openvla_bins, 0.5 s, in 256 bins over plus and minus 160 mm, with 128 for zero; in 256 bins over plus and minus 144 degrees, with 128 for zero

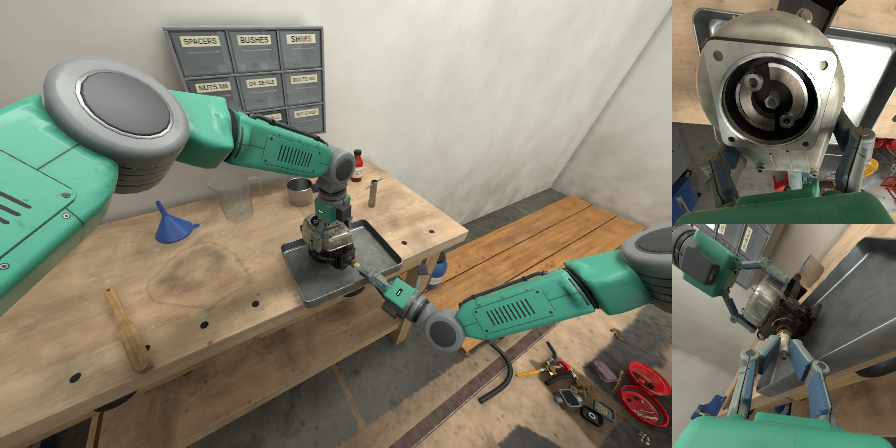R 70 117 607, -71 -45 54, 28 52 81, 12. L -8 39 645, -1 76 64, 71 -45 54, 101. Base. Head 0 40. Camera 1429, 0 -76 -64

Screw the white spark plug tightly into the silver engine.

128 128 128 93 105 155 1 128 128 128 128 128 128 196 128 128 128 128 128
